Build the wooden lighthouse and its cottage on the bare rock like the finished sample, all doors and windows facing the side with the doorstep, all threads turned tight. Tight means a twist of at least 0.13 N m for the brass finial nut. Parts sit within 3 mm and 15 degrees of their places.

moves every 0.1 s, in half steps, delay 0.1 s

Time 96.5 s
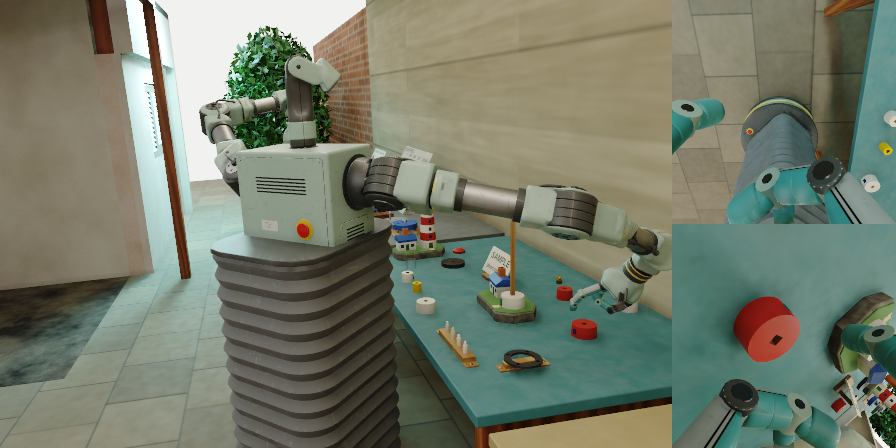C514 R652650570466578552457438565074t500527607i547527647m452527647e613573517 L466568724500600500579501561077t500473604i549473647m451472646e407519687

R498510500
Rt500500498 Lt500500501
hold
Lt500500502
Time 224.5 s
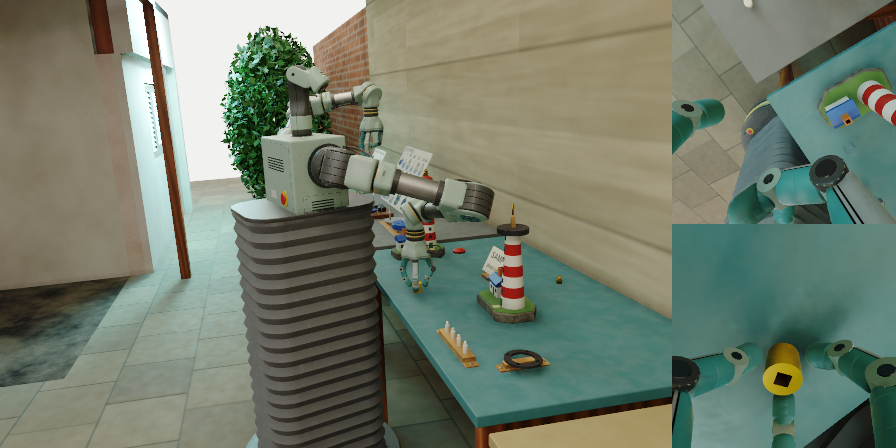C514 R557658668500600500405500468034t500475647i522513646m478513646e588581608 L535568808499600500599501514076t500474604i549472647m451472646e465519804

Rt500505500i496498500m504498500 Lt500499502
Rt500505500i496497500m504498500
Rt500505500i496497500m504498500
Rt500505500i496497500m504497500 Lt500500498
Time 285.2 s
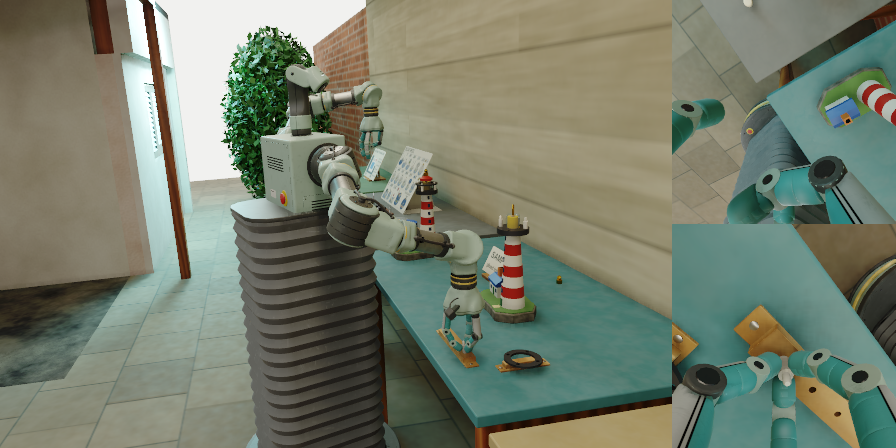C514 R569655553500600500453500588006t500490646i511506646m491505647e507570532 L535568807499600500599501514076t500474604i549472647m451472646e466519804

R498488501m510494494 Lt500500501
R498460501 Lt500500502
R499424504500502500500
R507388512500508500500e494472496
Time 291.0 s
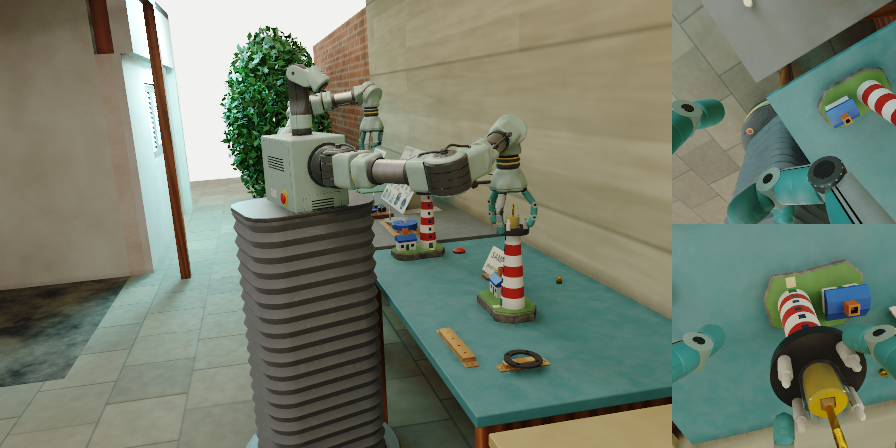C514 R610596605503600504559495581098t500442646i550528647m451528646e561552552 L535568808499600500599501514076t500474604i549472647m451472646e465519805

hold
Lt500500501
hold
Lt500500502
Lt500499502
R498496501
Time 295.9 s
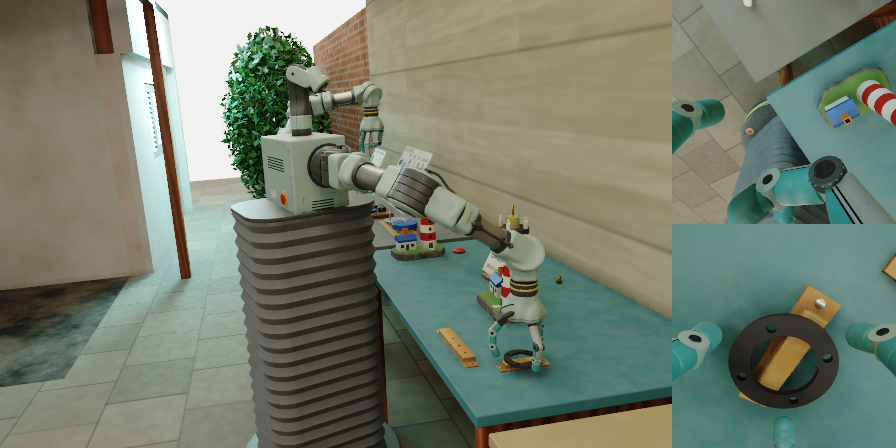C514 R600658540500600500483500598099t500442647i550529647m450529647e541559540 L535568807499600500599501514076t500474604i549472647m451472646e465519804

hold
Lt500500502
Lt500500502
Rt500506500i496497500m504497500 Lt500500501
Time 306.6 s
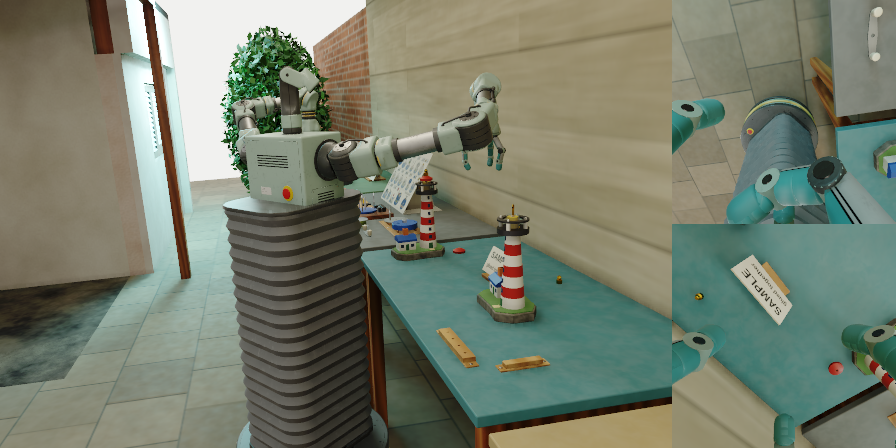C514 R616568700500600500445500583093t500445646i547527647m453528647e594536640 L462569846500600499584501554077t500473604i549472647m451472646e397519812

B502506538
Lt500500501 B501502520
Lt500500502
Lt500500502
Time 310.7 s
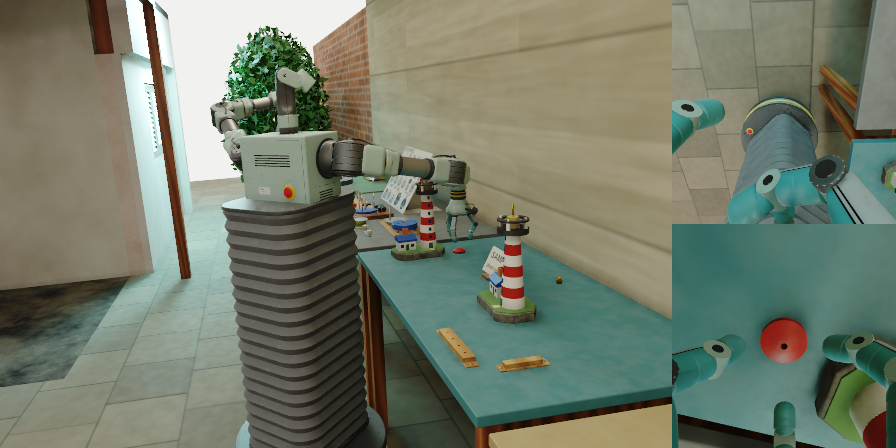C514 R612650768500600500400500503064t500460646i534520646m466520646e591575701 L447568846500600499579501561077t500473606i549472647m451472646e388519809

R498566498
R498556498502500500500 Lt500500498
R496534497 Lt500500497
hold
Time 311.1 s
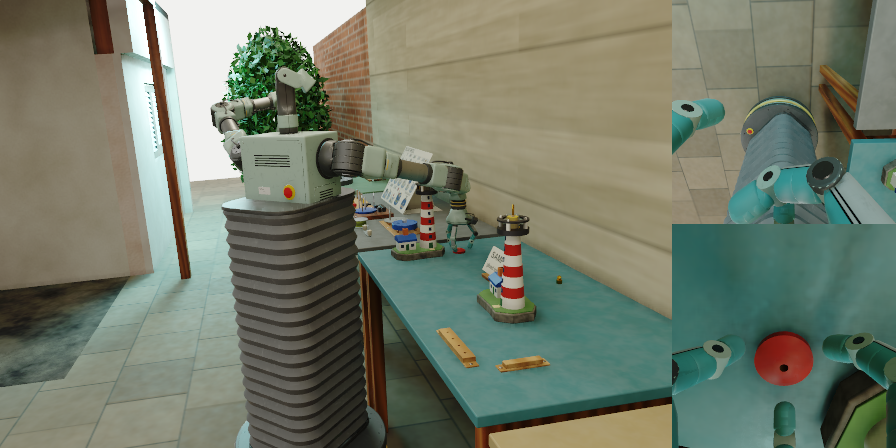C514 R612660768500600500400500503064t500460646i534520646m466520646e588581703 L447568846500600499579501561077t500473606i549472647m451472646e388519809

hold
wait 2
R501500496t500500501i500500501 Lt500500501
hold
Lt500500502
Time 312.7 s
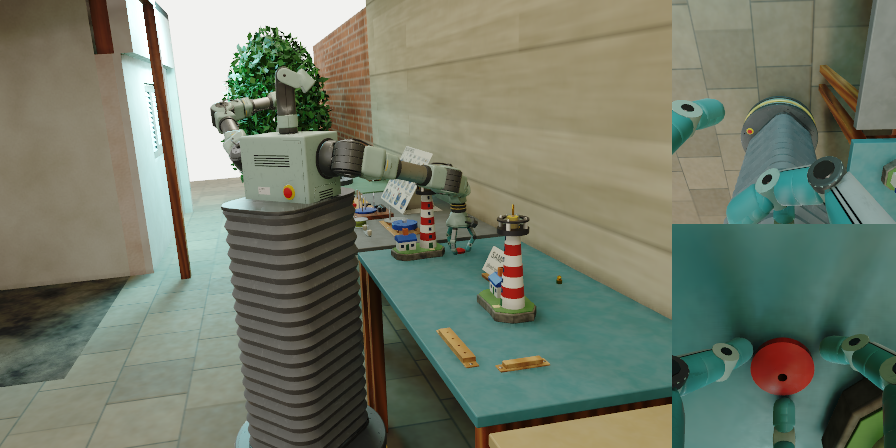C514 R611661768500600500400500503052t500468647i531519647m471517646e588582704 L447568846500600499579501561077t500473604i549472647m451472646e388519809

Rt500505500i496497500m504498500
Rt500505500i496497500m504498500 Lt500500502
Rt500506500i496497500m504498500 Lt500500502
Rt500501500i499499500m499500500 Lt500500502
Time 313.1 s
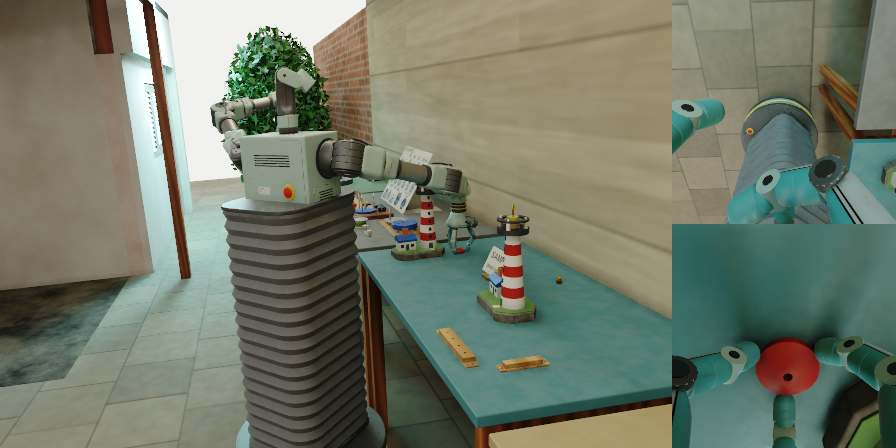C514 R612661768500600500400500503045t500472647i529517647m474515647e588582703 L447568846500600499579501561077t500473605i549472647m451472646e388519809

R498502498t500504498i495497498m504497498
Rt500507497i491495497m508494497 Lt500500498
R498496498t500509496i489494496m510493496 Lt500501497
R498470498t500508497i490494497m510494497
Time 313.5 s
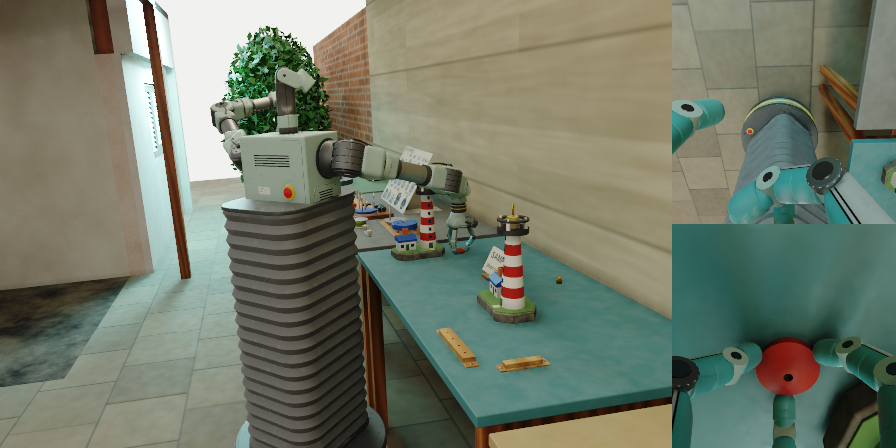C514 R612661768500600500400500503043t500473646i528516646m475515646e588582703 L447568846500600499579501561077t500473605i549472647m451472646e388519809

R499436494
R500398476
R498380449500502500500
R498386411500504500500 Lt500499501
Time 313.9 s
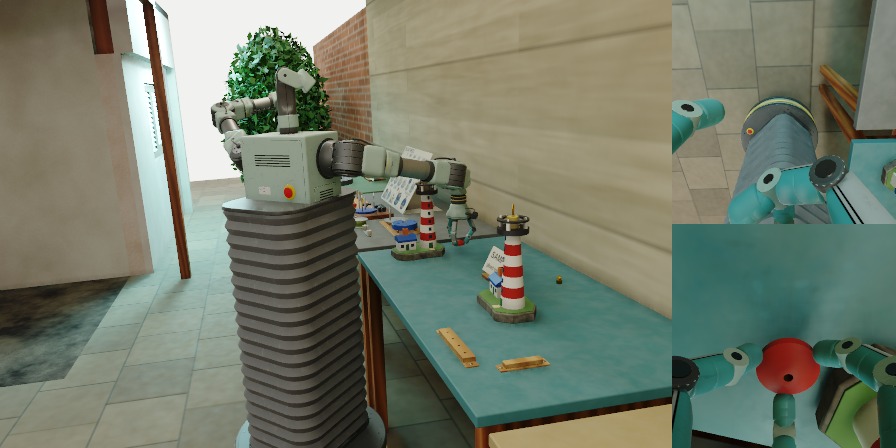C514 R612647765501600500400500503042t500474646i527516646m475515646e593574697 L447568846500600499579501561076t500474604i549472647m451472646e388519809

R499406380500506502500
R501424360500506502500 Lt500499502
R500432352500506502500 Lt500500502
R500434352500506502500 Lt500500501
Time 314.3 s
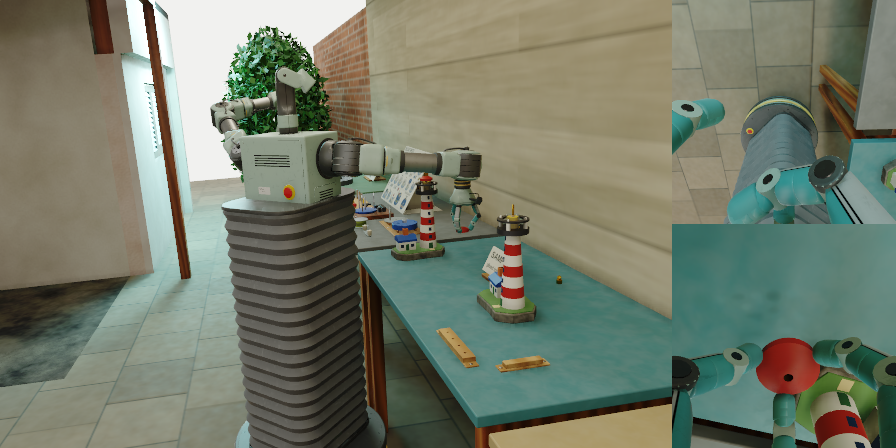C514 R612631740501600501400501507042t500474646i527516646m475515646e600565673 L447568846500600499579501561077t500473606i549472647m451472646e388519809

R500434352498506502500 Lt500501498
R500434354498506502500 Lt500501497
R500434354498506502500t500504500i496497499m504498499
R499436356500508502500t500497503i503501503m497502503
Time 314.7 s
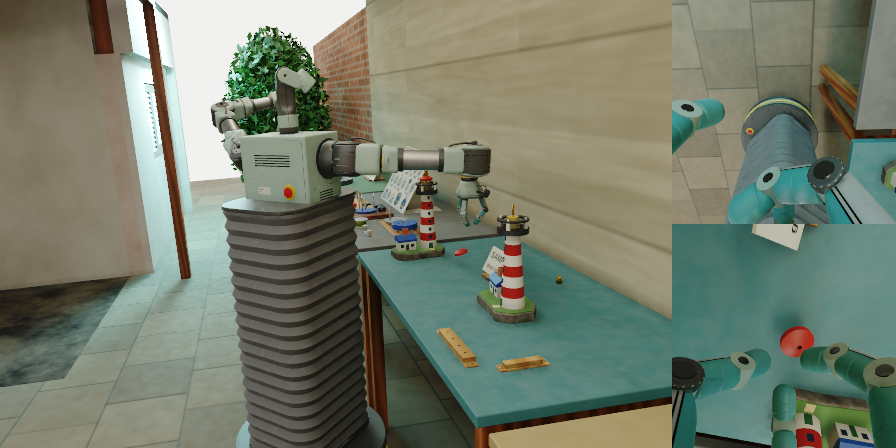C514 R612619714500600500401500511022t500482644i518510643m485509643e598558648 L447568846500600499579501561076t500474604i549472647m451472646e388519809

R498454398t500499503i502501503m498501503
R499476447t500501502i500500503m499500503
Rt500504501i497499501m502498501
Rt500505500i496498500m504498500 Lt500499501
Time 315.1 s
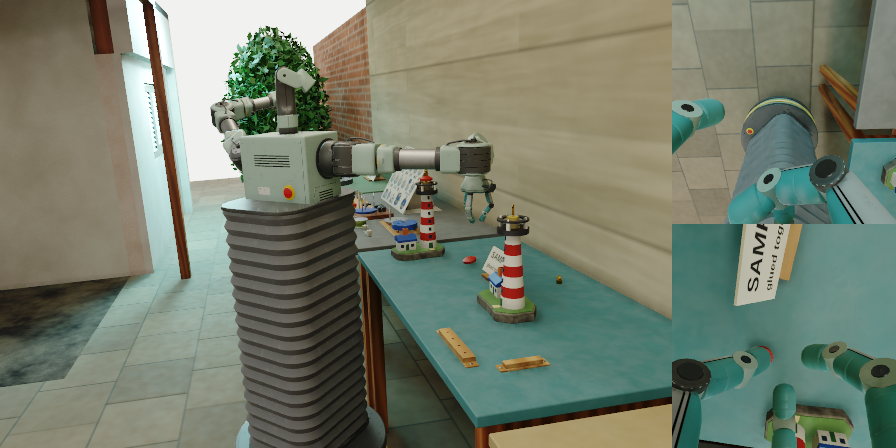C514 R613615704500600501401500513023t500482647i519511647m483509647e595556636 L447568846500600500579501561076t500474604i549472647m451472646e388519809

Rt500505500i495497500m505497500
Rt500506500i495497500 Lt500499502
Rt500505500i496497500m504498500 Lt500500502
Rt500505500i495497500m505497500 Lt500500501
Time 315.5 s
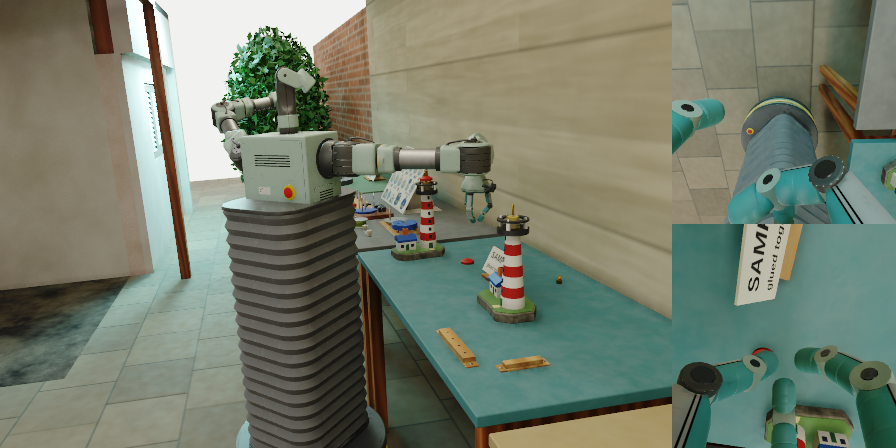C514 R613615705500600500401500513012t500488647i514508647m487507647e595556636 L447568846500600499579501561077t500473606i549472647m451472646e388519809

Rt500506500i495497500m505497500 Lt500500498
Rt500505500i495497500m505497500 Lt500500497
Rt500505500i495497500m505497500
Ri495497500m505497500
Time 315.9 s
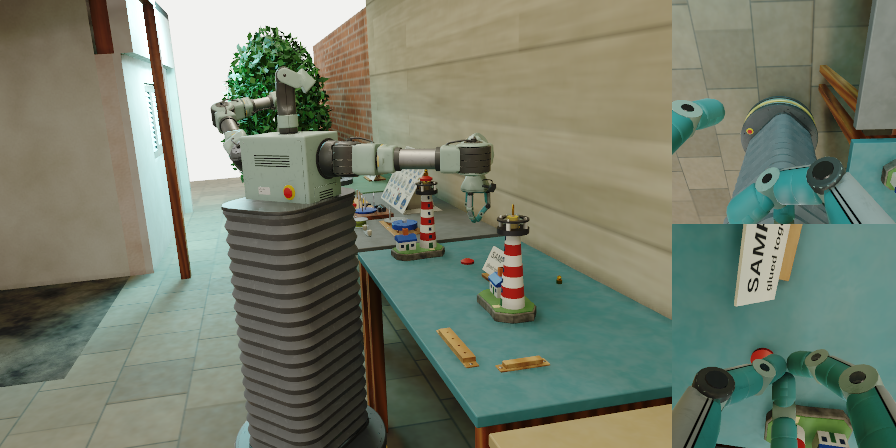C514 R613615705500600500401500513001t500494647i509505647m492505648e595556636 L447568846500600499579501561076t500473603i549472647m451472646e388519809

Ri494497499
Rt500506497i494497496m507496496 Lt500500501
Rt500505497i495497497m505497496
Rm505497497 Lt500500501
Rt500505497i494496497m507495496 Lt500500502
R498498500
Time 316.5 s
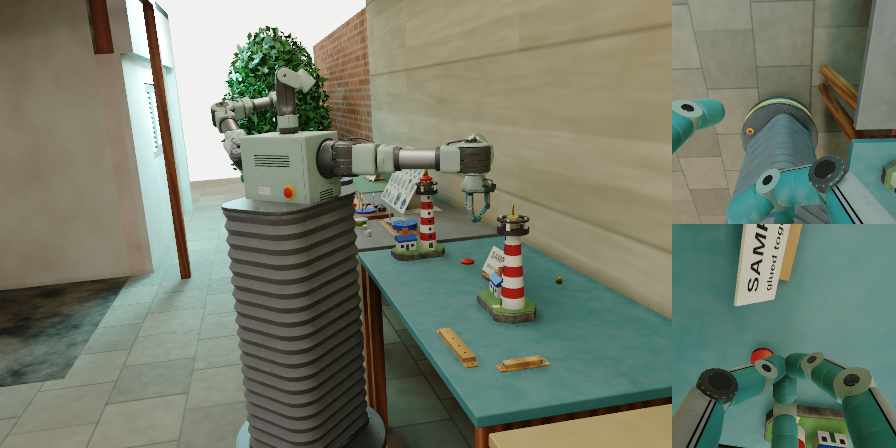C514 R613615705500600500401500513000t500494647i507504647m494504648e595556636 L447568846500600499579501561077t500473605i549472647m451472646e388519809

R499514520500498500500t500498499i500500498m501499498 Lt500500502
R497538544500496500500t500482501i514508500m486507500 Lt500500502
R496562572500492500500t500469501i525515500m474515500 Lt500500501
R496578588500492498500t500475499i525515500m474515499 Lt500500498
R496584597500490498500t500482498m482510499 Lt500500497
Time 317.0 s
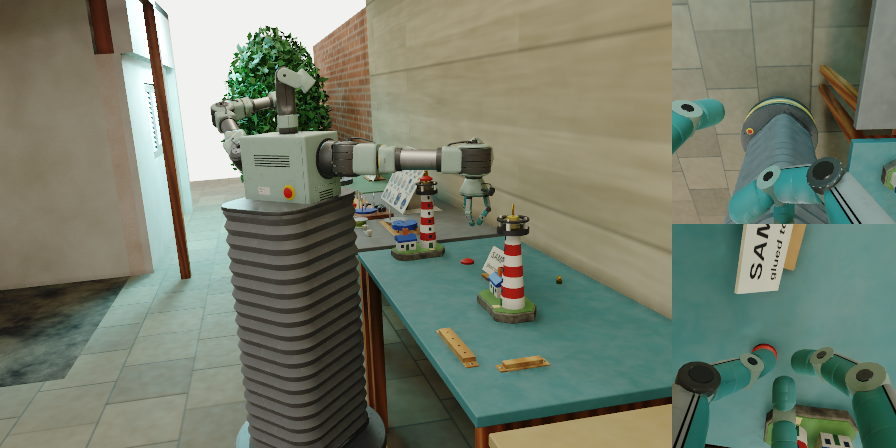C514 R612625715499600500400499509046t500468648i526515647m474515647e598560646 L447568846500600500579501561077t500473607i549472647m451472646e388519809

R497584595500490498500
R497574581
R496566562500494498500
R496562540
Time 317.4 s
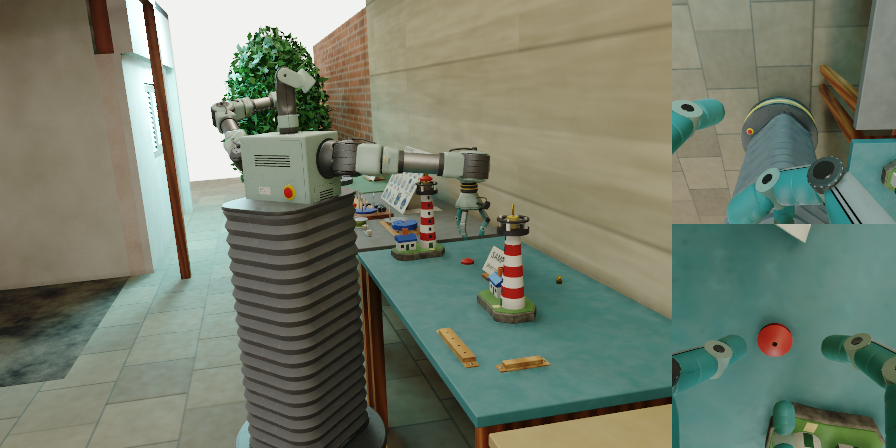C514 R612637729500600500400500505063t500460646i534520646m466519646e599567662 L447568846500600499579501561077t500473604i549472647m451472646e388519809

R497564520 Lt500500501
R499548506502498500500
R500526500 Lt500500502
Lt500500502
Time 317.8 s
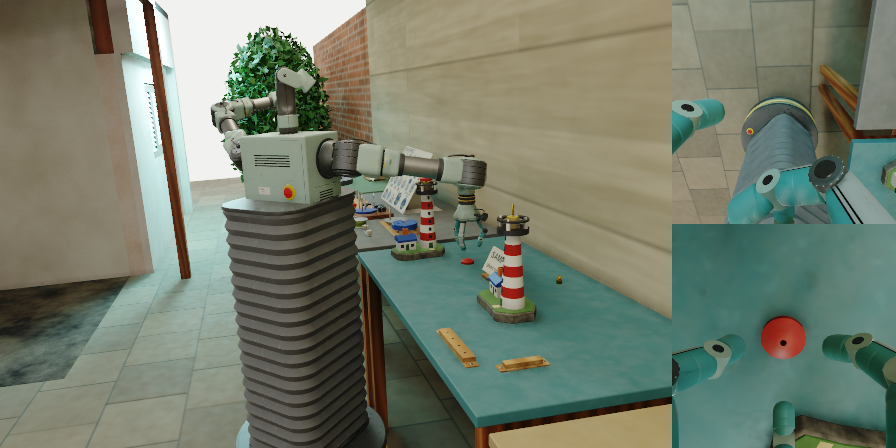C514 R612648733500600500400500503063t500460646i534520646m466520646e599572665 L447568846500600499579501561077t500473605i549472647m451472646e388519809

Lt500500502
hold
R498498498 Lt500500497
R496520499
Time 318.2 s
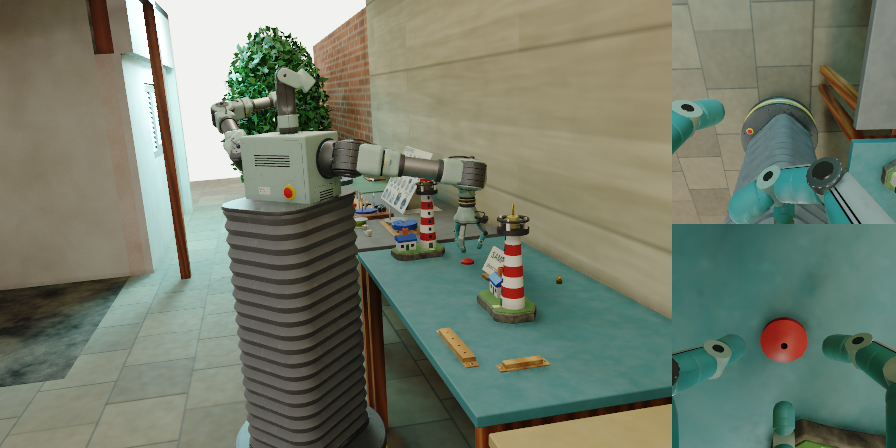C514 R612648733500600500400500503063t500460646i534520646m466520646e599572665 L447568846500600499579501561077t500473607i549472647m451472646e388519809

R496548499
R496564497 Lt500501499
R498564498
R498544498
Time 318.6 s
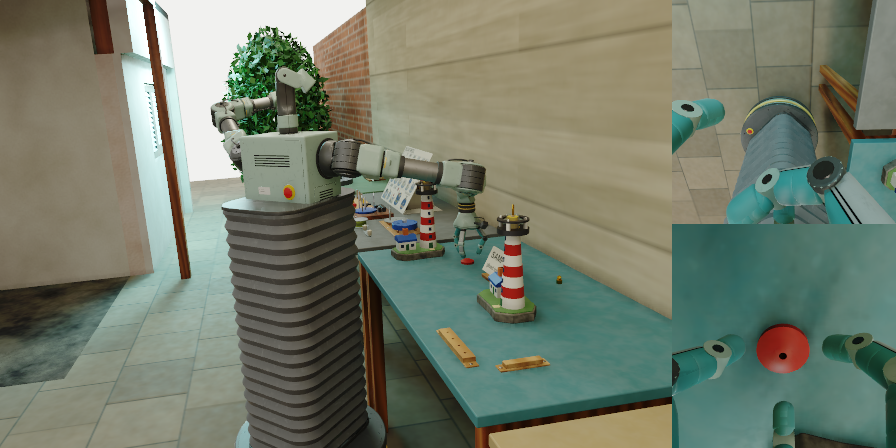C514 R612656733500600500400500503063t500460646i534520646m466520646e597577667 L447568846500600499579501561076t500474604i549472647m451472646e388519809

L498498498t500500501
hold
Lt500499502
hold
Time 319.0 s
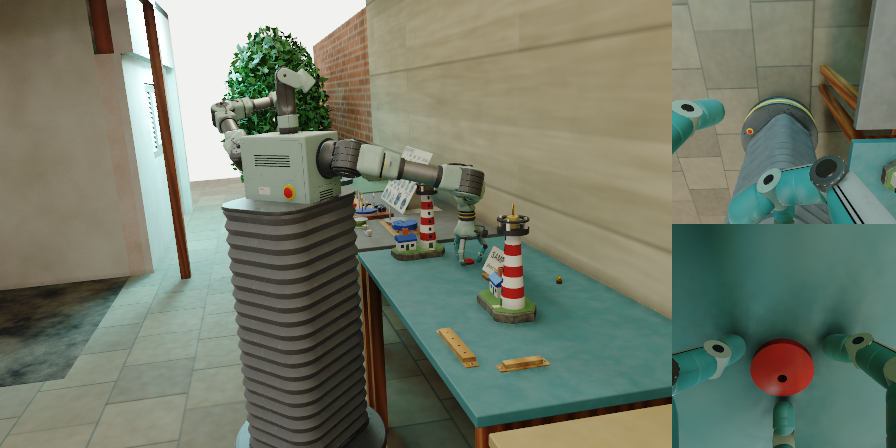C514 R612661733500600500400500503063t500460646i534520646m466520646e597578667 L447568846500600500579501561076t500474605i549472647m451472646e388519809

Lt500500502
Lt500500501
R500500500 Lt500500498
Lt500500497
hold
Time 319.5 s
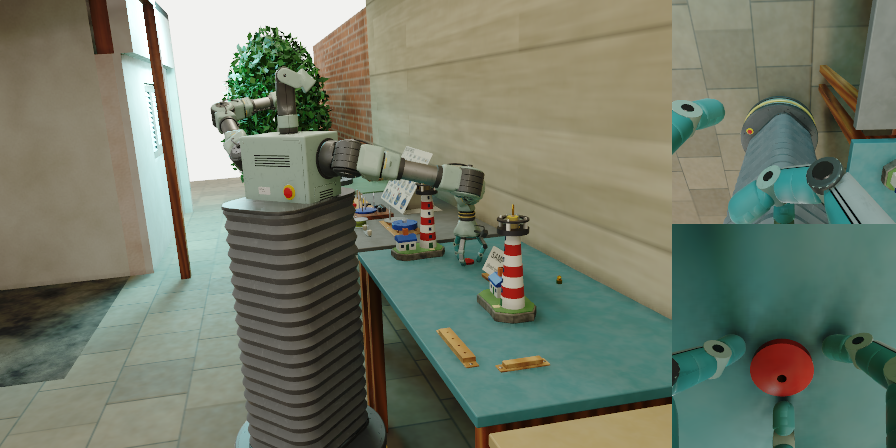C514 R612661733500600500400500503063t500460646i534520646m466520646e597578668 L447568846500600499579501561077t500473605i549472647m451472646e388519809

Ri501500501
hold
Rm499501500
R498500498 Lt500500501
hold
R498502498 Lt500500501
Lt500500502
Lt500500502
Ri500500501 Lt500500502
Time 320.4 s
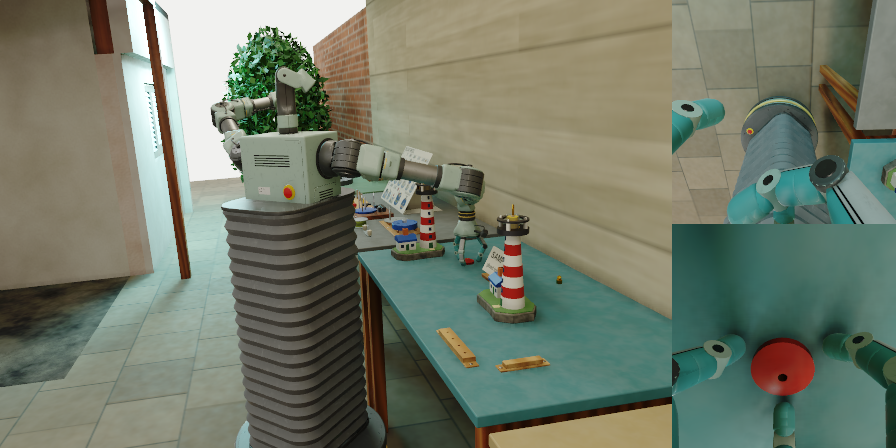C514 R612661733500600500400500503064t500460646i535520647m465520646e597578668 L447568846500600499579501561077t500473606i549472647m451472646e388519809

hold
Lt500500498
Lt500500497
hold
R498504498i499500500
Ri500500499
Ri500500499
Ri500501500 Lt500500501
Ri500500501m500500501
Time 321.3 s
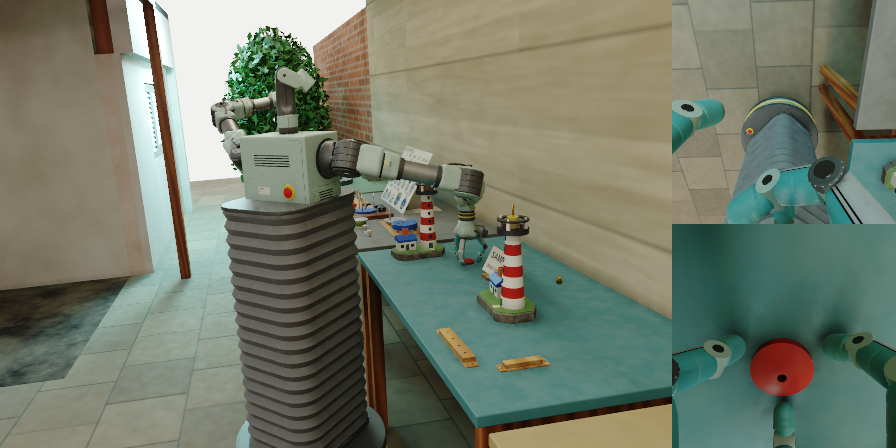C514 R612661733500600500400500503064t500460646i535520646m465520646e597578668 L447568846500600499579501561077t500473605i549472647m451472646e388519809

Lt500500502
Rt500502501i498500501m502499501 Lt500500502
R500504498t500504500i496498500m504497500 Lt500500502
Rt500505500
Rt500505500i495498500m505497500 Lt500500498
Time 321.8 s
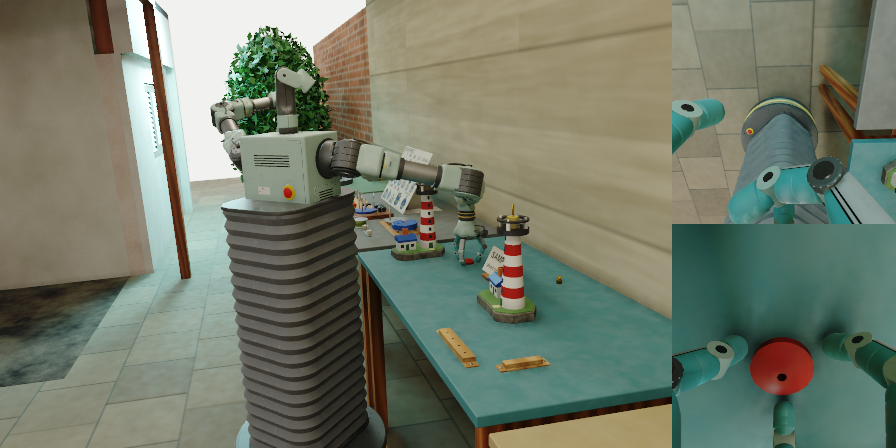C514 R611661733500600500400500503059t500464647i534519646m467519647e597578668 L447568846500600499579501561077t500473607i549472647m451472646e388519809

Rt500505500 Lt500500497
Rt500505500i496498500m504497500
Rt500505500i496498500m505497500
Rt500505500i496498500
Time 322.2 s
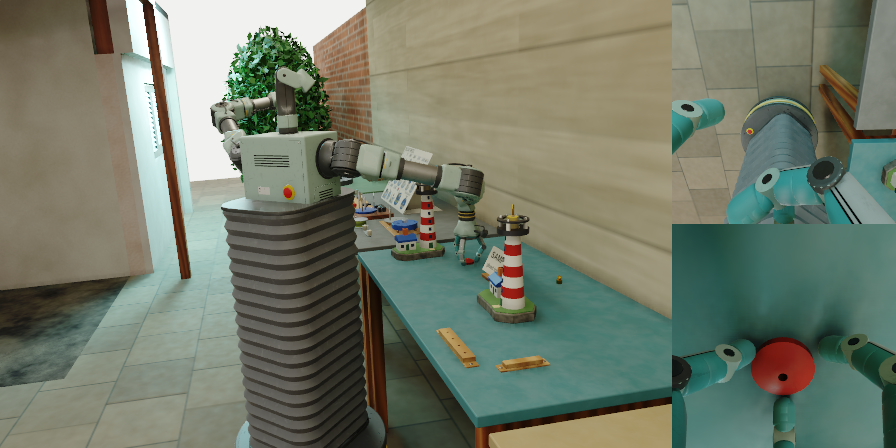C514 R612661733500600500400500503050t500470647i531518646m471517647e597578668 L447568846500600499579501561077t500473604i549472647m451472646e388519809

Rt500505500i496498500m505497500
Rt500505500i496498500m505497500 Lt500500501
Rt500505500i496498500
Rt500501500i499499500m500499500 Lt500500502
Rt500504498i496498499m505497498 Lt500500502
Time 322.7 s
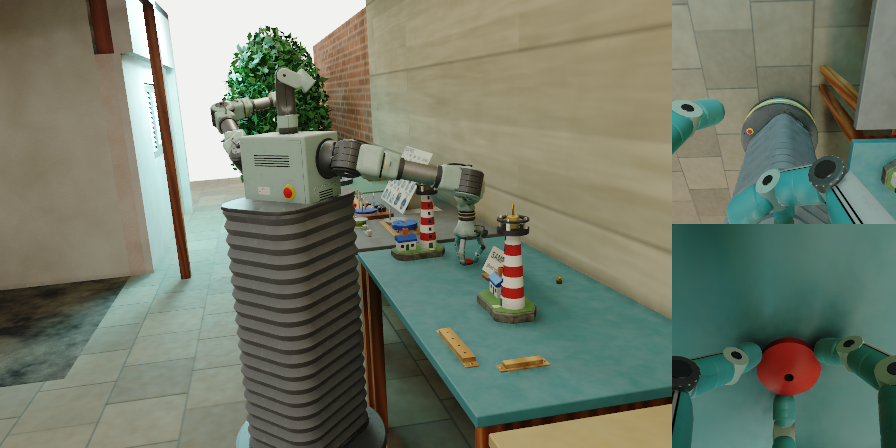C514 R612661733500600500400500503044t500473647i529517647m474516647e597578668 L447568846500600499579501561077t500473605i549472647m451472646e388519809

Rt500507497i492495497m509494496 Lt500500502
R499502496t500508497i490494497m511493496
R498480498 Lt500500498
R499450496m510494497 Lt500501497
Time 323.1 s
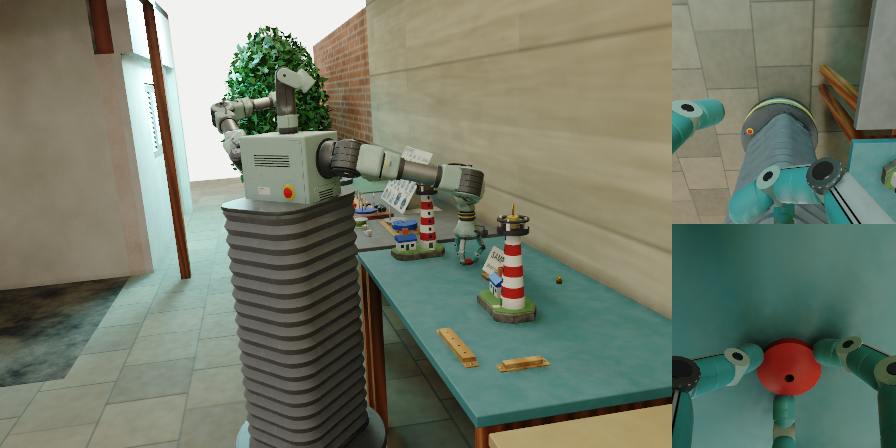C514 R612660733500600500400500503042t500474646i528516646m475515646e597578667 L447568846500600499579501561077t500473607i549472647m451472646e388519809

R498410486
R498384465500502500500
R499380435
R497390404500504500500
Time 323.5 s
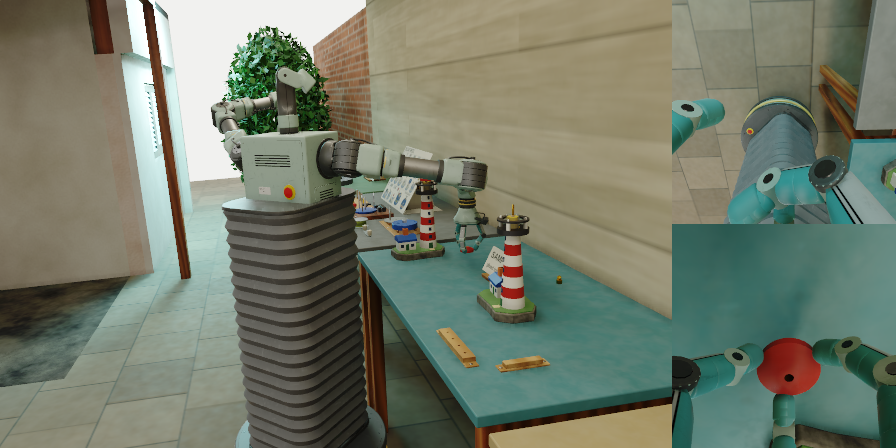C514 R612643728500600500400500504042t500474646i528516646m475515646e599569660 L447568846500600499579501561076t500474604i549472647m451472646e388519809

R499406382 Lt500499501
R499414372
R499418370500504502500 Lt500499502
R499420370 Lt500500502
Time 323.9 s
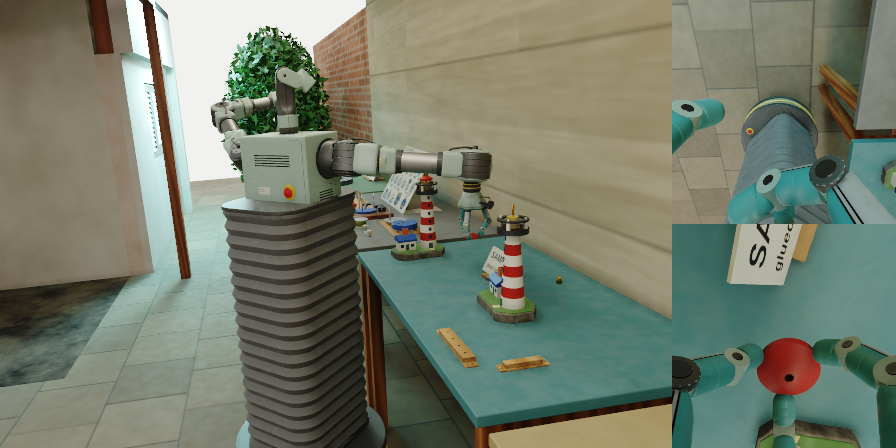C514 R612628707500600501400500505042t500474646i528516646m475515646e595560638 L447568846500600499579501561077t500473605i549472647m451472646e388519809

R499420372498504500500 Lt500500501
R499420370498504500500 Lt500501498
R499420370 Lt500501497
R497420370
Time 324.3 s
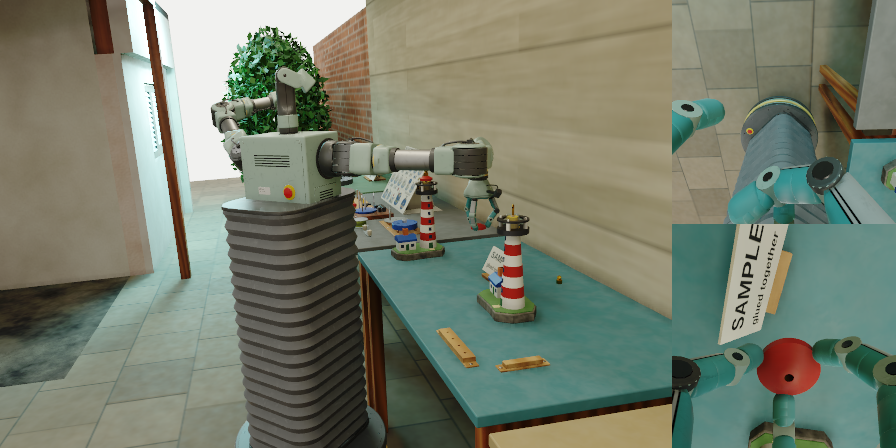C514 R612614684501600500400501508042t500474646i528516646m475515646e586554618 L447568846500600499579501561076t500474605i549472647m451472646e388519809

R497420370500502500500e437486415
R497420370500504500500
R499420370
R499420370498504502500
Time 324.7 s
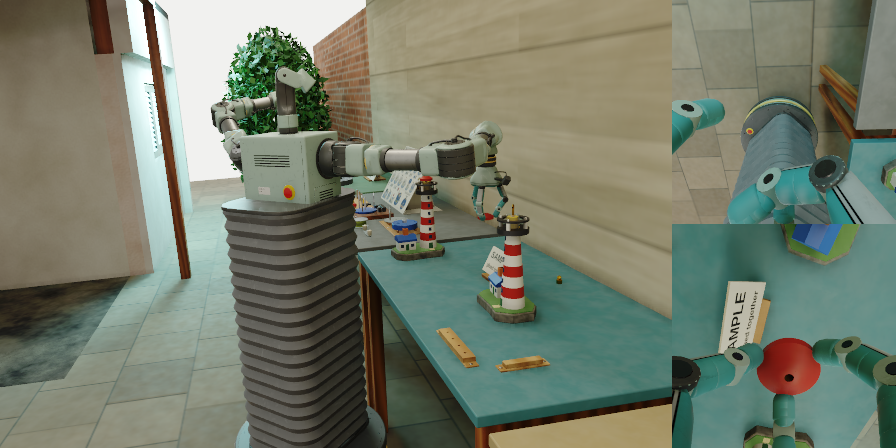C514 R612599659501600501400500510042t500474646i528516646m475515646e573551603 L447568846500600500579501561076t500474604i549472647m451472646e388519809

R499420370498504502500 Lt500499501
R497420372
R497418372500504500500 Lt500499502
R497418372e441452466 Lt500500502
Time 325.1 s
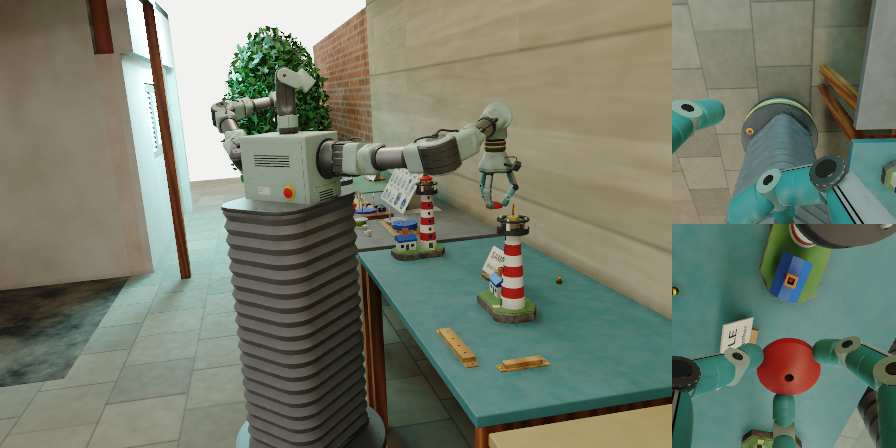C514 R613585636500600501401500512042t500474646i528516646m475515646e561545593 L447568846500600500579501561077t500473605i549472647m451472646e388519809

R497426380498504500500 Lt500500501
R497438392 Lt500500498
R497470418498502500500 Lt500500497
R497504445
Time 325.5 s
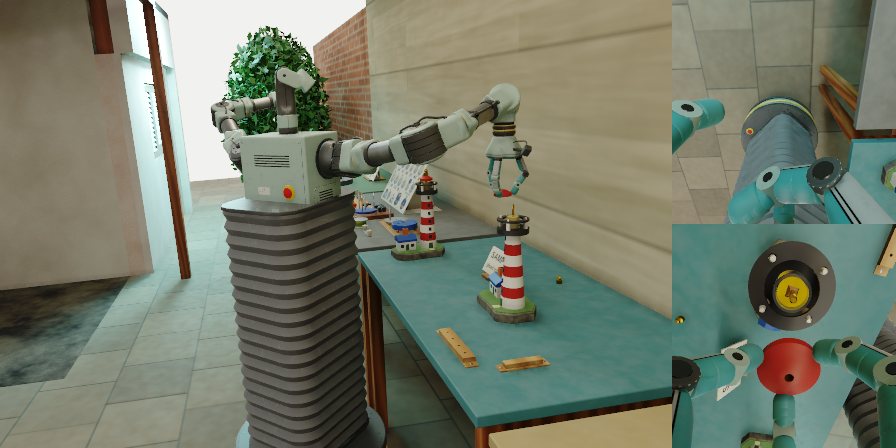C514 R613576619500600500401500514042t500474646i528516646m475515646e552537589 L447568846500600500579501561077t500473604i549472647m451472646e388519809

R499520471
R498514486
Lt500500501
hold
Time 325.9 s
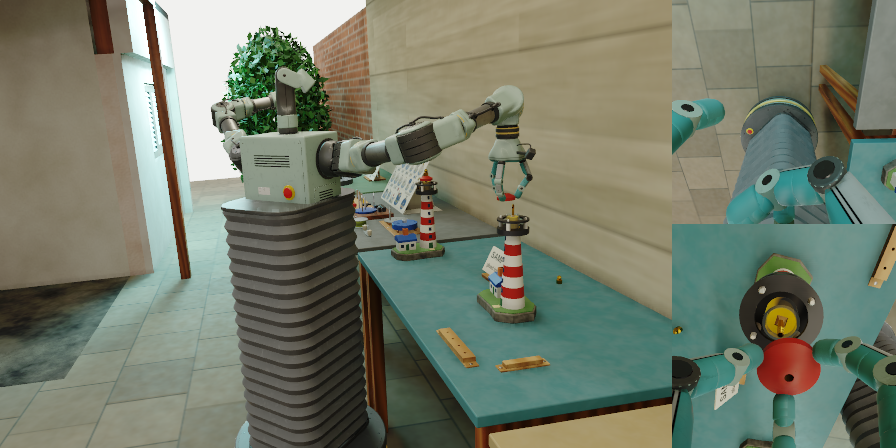C514 R613579616500600500401500514042t500474646i528516646m475515646e551538588 L447568846500600499579501561077t500473604i549472647m451472646e388519809

Lt500500501
Lt500500502
hold
Lt500500502
R496496499 Lt500500502
Lt500500501
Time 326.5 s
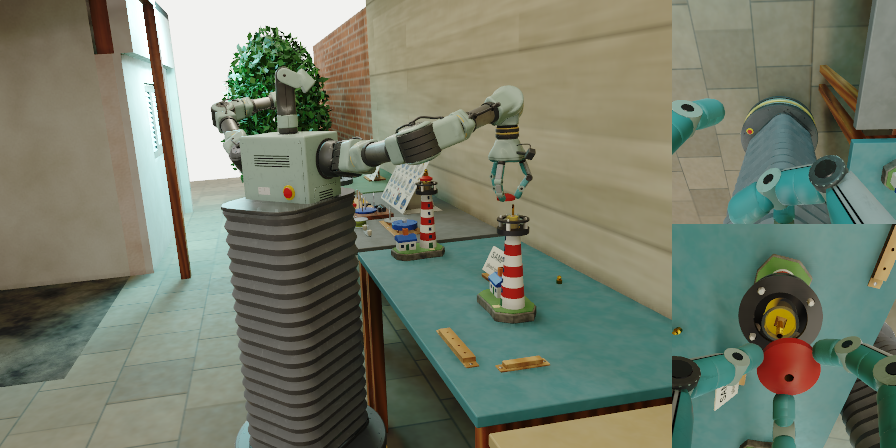C514 R613579616500600500401500514042t500474646i528516646m475515646e551538588 L447568846500600500579501561076t500473607i549472647m451472646e388519809

Lt500500498
Lt500500497
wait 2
R498498498
R501498494
R504498490 Lt500500501
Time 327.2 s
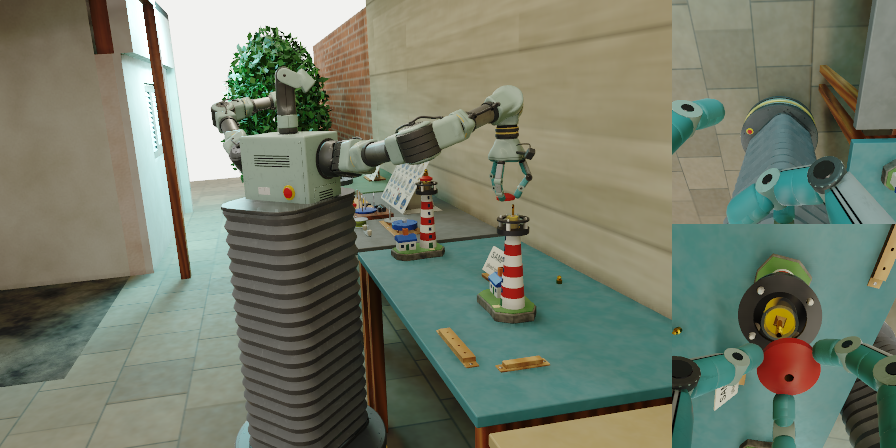C514 R613579616500600500401500514042t500474646i528516646m475515646e551538588 L447568846500600500579501561077t500473604i549472647m451472646e388519809

R506498489502500500500
R506500489 Lt500500502
R506500489 Lt500500502
R506500489 Lt500500502
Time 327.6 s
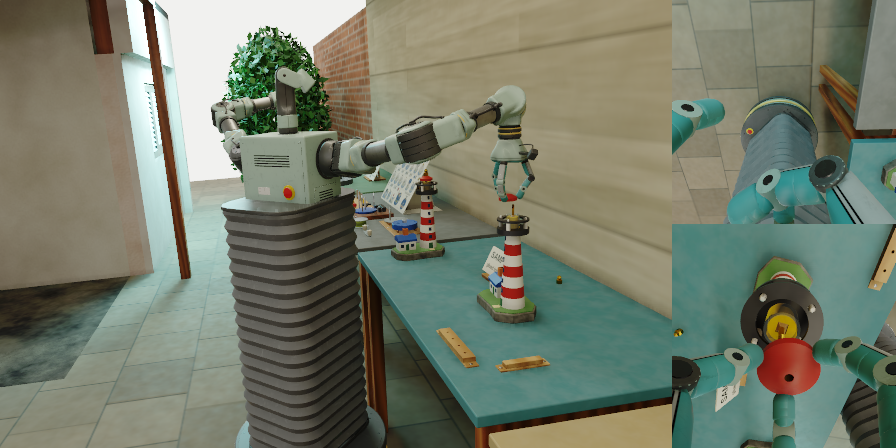C514 R614579614500600501401499514042t500474646i528516646m475515646e551538588 L447568846500600500579501561077t500473606i549472647m451472646e388519809

R506500489
R506502489 Lt500500497
R504504490m510495497
R501506492
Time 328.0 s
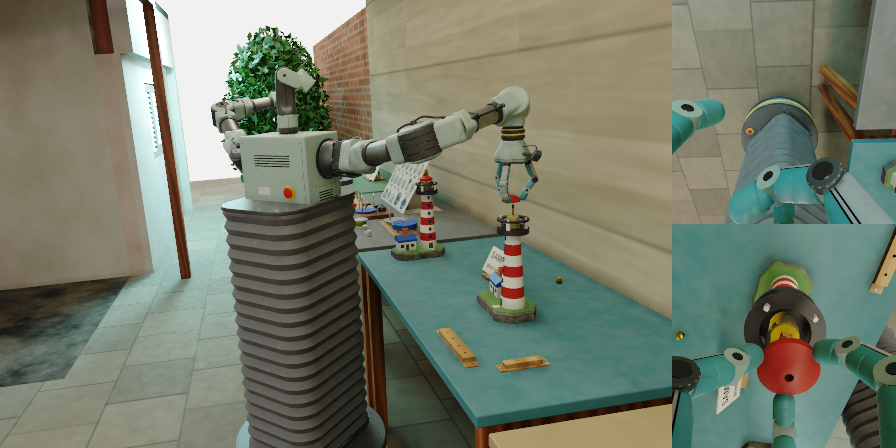C514 R616580612500600501401499514042t500474646i528516646m475515646e551538588 L447568846500600500579501561077t500473605i549472647m451472646e388519809

R499508496 Lt500501499
R498510498
R498512500
R498512502 Lt500500501
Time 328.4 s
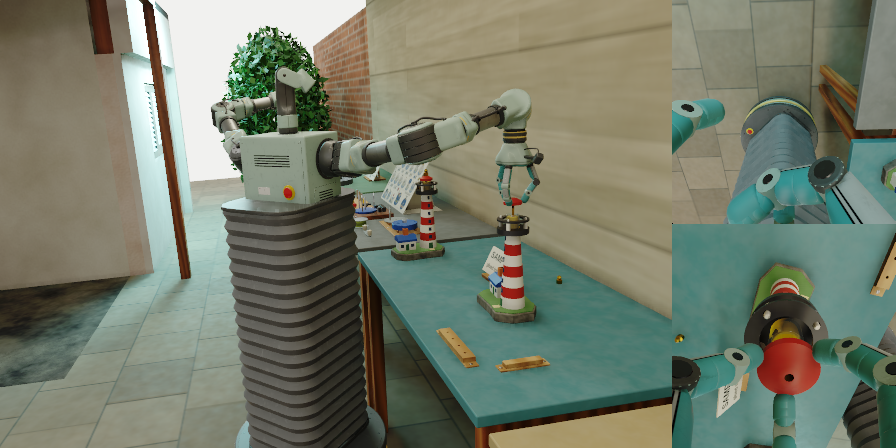C514 R616582612500600501401500514042t500474646i528516646m475515647e551539588 L447568846500600500579501561076t500474604i549472647m451472646e388519809

R498512500
R496512499 Lt500499502
R496510499e502516498
R496510499 Lt500500502
